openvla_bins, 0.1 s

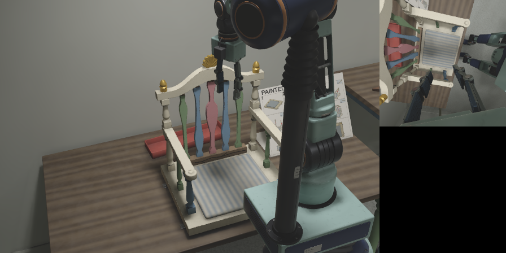R 128 -121 1465, 5 83 55, 70 37 -61, 60. Base. Camera 1169, -5 -83 -56

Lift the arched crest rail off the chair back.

132 115 141 129 141 136 111 128 128 128
